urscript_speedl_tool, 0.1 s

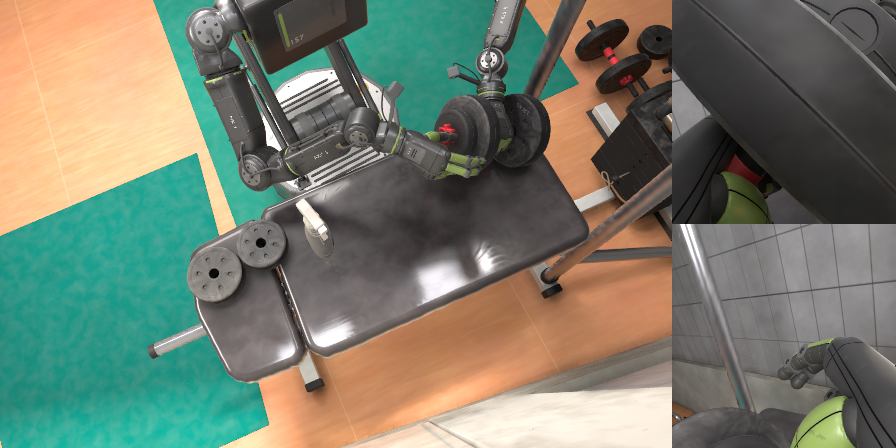R 168 1039 495, 80 54 24, 46 -31 -83, 74, tips 17 3 125, 24 92 125, 6 92 125, -10 40 66, -22 39 60. L 212 1177 535, -30 72 -63, -29 56 78, 19, tips 9 -4 126, 21 -38 68, 6 -39 69, -8 -27 67, -19 -30 67. Base. Camera 1268, -9 95 31, 100 10 0

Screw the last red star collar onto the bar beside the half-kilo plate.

speedl(in_tool([-0.100, -0.063, 0.010, 0.00, 0.00, 0.00]), a=5) # right
rq_move(58) # right
set_thumb([0.000, 0.000, 0.000]) # right
set_index([0.000, 0.000, 0.000]) # right
set_middle([0.000, 0.000, 0.000]) # right
set_ring([0.000, 0.000, 0.000]) # right
set_little([0.000, 0.000, 0.000]) # right
speedl(in_tool([0.000, 0.000, 0.000, 0.00, 0.00, 0.00]), a=5) # left
rq_move(204) # left
set_thumb([0.000, 0.000, 0.000]) # left
set_index([0.000, 0.000, 0.000]) # left
set_middle([0.000, 0.000, 0.000]) # left
set_ring([0.000, 0.000, 0.000]) # left
set_little([0.000, 0.000, 0.000]) # left
set_base([0.000, 0.000, 0.00])
